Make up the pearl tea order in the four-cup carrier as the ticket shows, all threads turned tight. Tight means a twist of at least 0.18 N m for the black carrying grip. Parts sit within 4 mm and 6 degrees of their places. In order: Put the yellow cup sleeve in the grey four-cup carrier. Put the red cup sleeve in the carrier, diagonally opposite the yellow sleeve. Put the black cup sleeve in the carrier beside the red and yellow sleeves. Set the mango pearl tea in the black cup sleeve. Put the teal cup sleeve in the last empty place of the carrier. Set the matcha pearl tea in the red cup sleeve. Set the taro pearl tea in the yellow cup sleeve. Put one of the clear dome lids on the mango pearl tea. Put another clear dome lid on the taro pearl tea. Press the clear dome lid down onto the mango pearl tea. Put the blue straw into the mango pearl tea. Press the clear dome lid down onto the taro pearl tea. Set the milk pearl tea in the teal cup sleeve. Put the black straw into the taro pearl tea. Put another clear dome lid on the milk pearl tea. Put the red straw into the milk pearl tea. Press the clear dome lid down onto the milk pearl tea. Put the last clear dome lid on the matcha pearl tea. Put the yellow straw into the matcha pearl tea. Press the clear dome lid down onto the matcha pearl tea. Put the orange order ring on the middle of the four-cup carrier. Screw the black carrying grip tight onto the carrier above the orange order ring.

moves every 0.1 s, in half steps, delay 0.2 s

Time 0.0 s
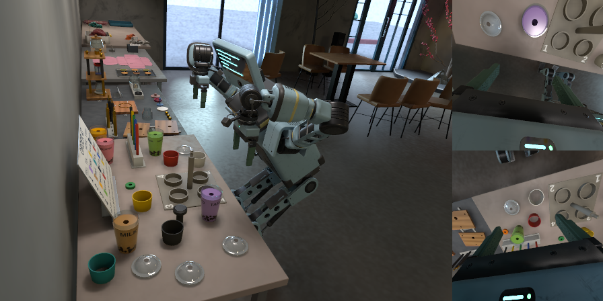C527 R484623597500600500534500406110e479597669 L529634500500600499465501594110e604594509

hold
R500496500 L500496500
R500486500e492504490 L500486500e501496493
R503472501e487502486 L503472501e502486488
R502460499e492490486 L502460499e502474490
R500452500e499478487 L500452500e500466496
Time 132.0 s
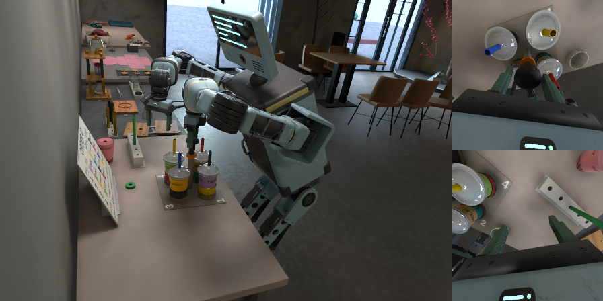C527 R443649577500600500406499535085e455592654 L483643534500600500498500600059e511578463

L500502500500394500500e509472511
L500500500500394500500
L503500501500394500500e513466514
L500500500499402498500
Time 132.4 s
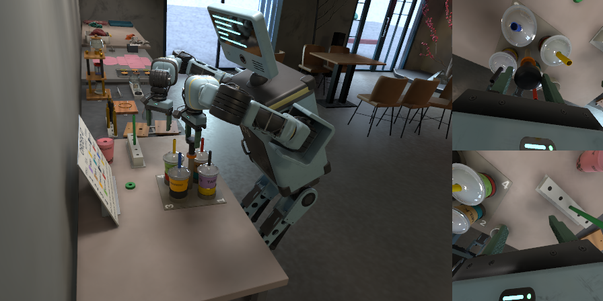C527 R442649577500600500406500535085e455591654 L482643534500600500421500561059e513572465

L500498500499414498500
L500500500500438500500e508480510
L500500500500472500500
L500500500500494500500
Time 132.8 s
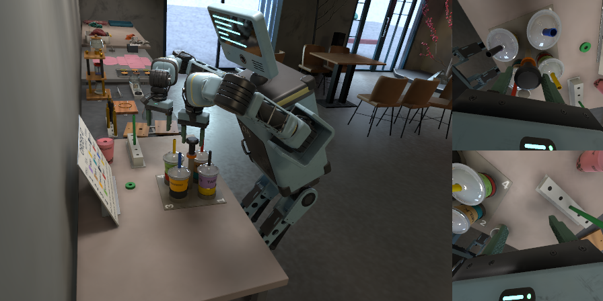C527 R442649577500600500406500535085e455592654 L483643534500600500400500504059e515567468

hold
L500500500500500500487
hold
hold
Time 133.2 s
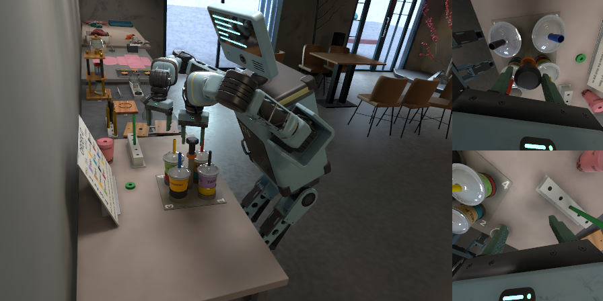C527 R442649577500600500406500535085e455592654 L483643534500600500400500501058e515566468

hold
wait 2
L502500499500532500500
L502500499500564500500
L502500499500588500500e491524489
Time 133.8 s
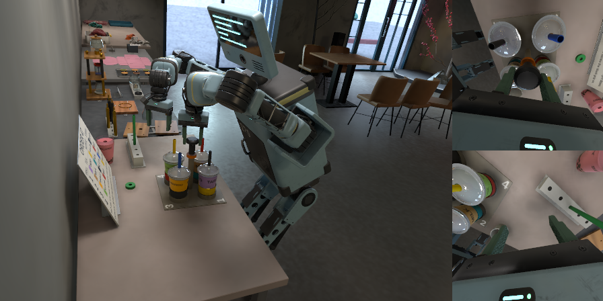C527 R442649577500600500406500535085e455591654 L482643534500600500400500509049e514567467

L502500499501600502500
L502500499503606501500
L502500499503608501500e490530487
L502500499501608502500
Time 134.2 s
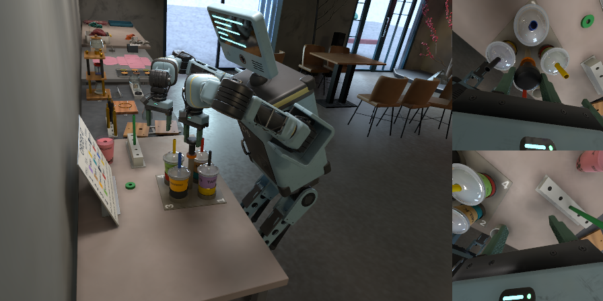C527 R442649577500600500406500535085e455592654 L482643534500600500430500571049e512573465

L502500499501608502500
L502500499502608499500e492530490
L502500499502608499500
L502500499503606501500
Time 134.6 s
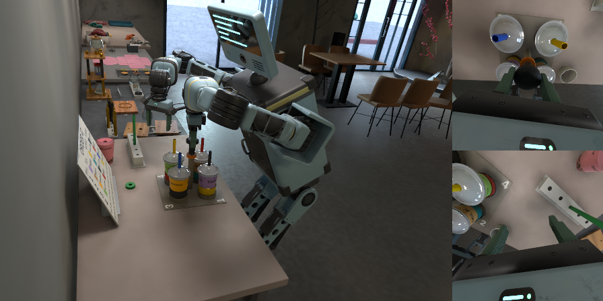C527 R442649577500600500406500535085e455591654 L482643534500600499502501600049e510579463

L502500499503606501500e496522491
L502500499502608499500
L502500499500608500500
L502498499502608499500
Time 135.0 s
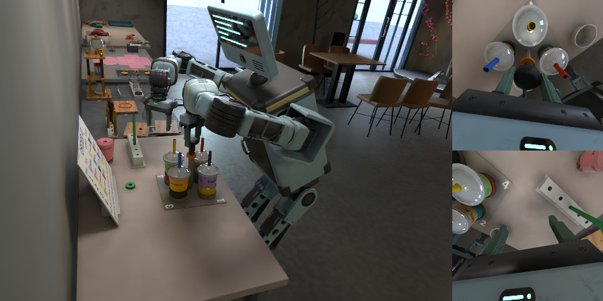C527 R442649577500600500406499535085e455591654 L482643534500600500572501569049e508584462

L502498499502608499500e496522495
L501498497500606500500
L501498497500606500500
L501498497501606502500e497520497
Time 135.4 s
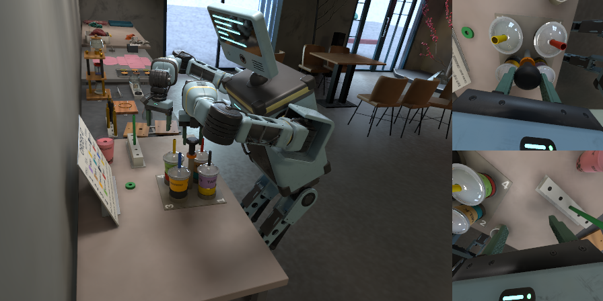C527 R442649577500600500406500535085e455592654 L482643534500600500599500487049e507590461

L501498497501606502500
L501498497501606502500e497514499
L499498498501606502500
L499498498501606502500
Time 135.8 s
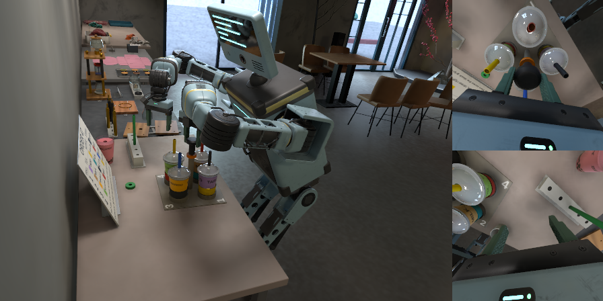C527 R442649577500600500406500535085e455592654 L482643534500600500568499427049e506594461

L499498498503606501500e498518496
L499498498503606501500
L500498500503608501500e499512498
L500498500503606501500
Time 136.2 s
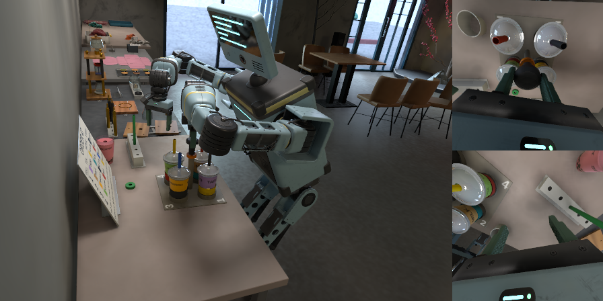C527 R442649577500600500406500535085e455592654 L482643534500600499486499401049e505598462

L500498500503604501500
L500498500503594501500
L500498500502576499500e500510496
L502498499502544499500
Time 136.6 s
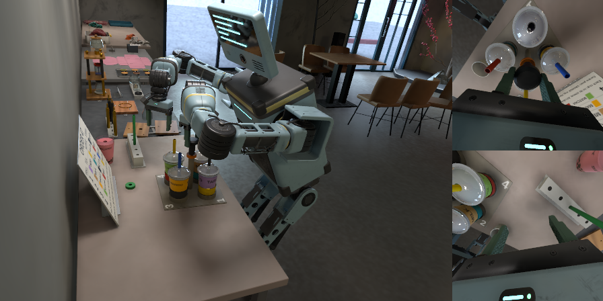C527 R442649577500600500406500535085e455591654 L482643534500600499429499430049e504602462

L502498499502516499500
hold
hold
L500498500500500500510
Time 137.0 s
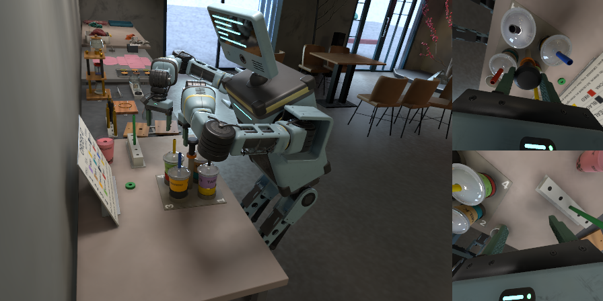C527 R442649577500600500406500535085e455591654 L482643534500600500416500446049e504602462

hold
L500500500
hold
L500502500501494497500
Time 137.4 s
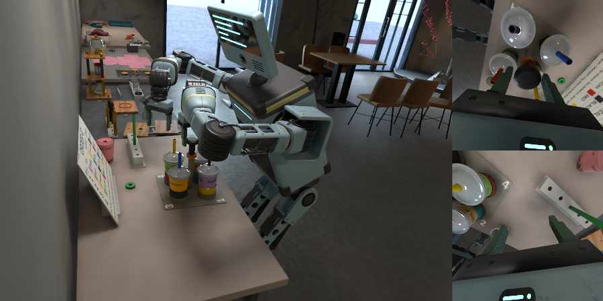C527 R443649577500600500406499535085e455591654 L482643534499600500416499446059e504602462

L500500500501468497500
L500500500500436500500
L500500500498410501500e504480498
L500500500499398498500
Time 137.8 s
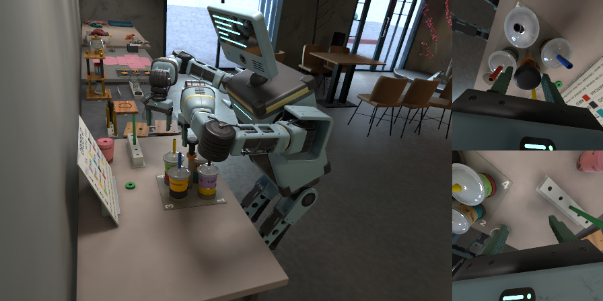C527 R442649577500600500406500535085e455591654 L482643534500600500431500427059e504602461

L500498500499392498500
L499500498499390498500
L499500498500390500500e506478498
L500500500500390500500
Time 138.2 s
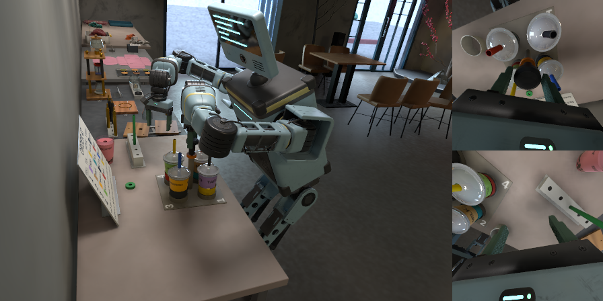C527 R442649577500600500406500535085e455591654 L482643534500600500513500401059e505598461

L502500499499388498500
L500500500499388498500
L500500500499390498500e503480503
L500500500497392499500
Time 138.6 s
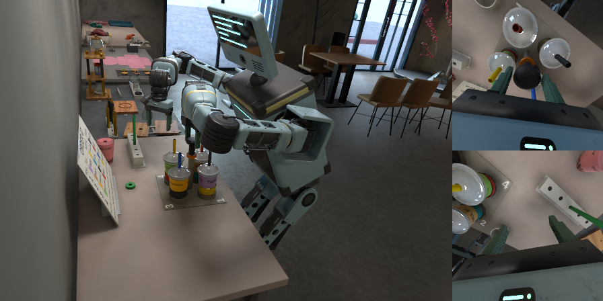C527 R443649577500600500406499535085e455592654 L482643534500600500576500435059e506595461

L500498500498404501500
L500500500500422500500e505480502
L500500500500452500500
hold
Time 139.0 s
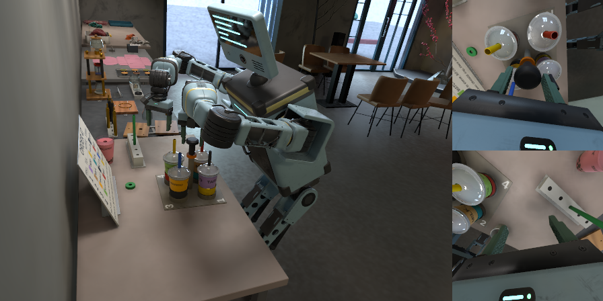C527 R442649577500600500406500535085e455592654 L482643534500600500600500499059e507590461

hold
L500500500500500500487
hold
hold
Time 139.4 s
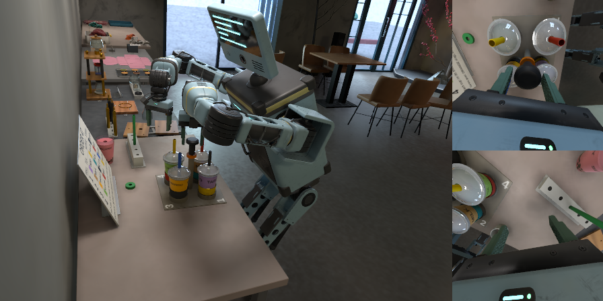C527 R442649577500600500406500535085e455592654 L482643534500600500600500507050e507589461

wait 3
L500500500500528500500
L500500500500556500500
L500500500500576500500
L500500500502586499500e497518497
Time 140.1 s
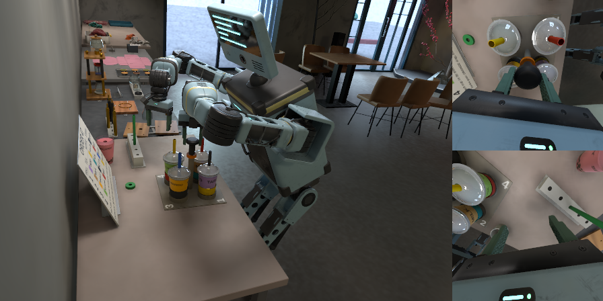C527 R442649577500600500406500535085e455592654 L482643534500600500600500494049e507591461

L500500500502592499500
L500500500501594502500e497514499
L502500499501594502500
L502500499501592502500
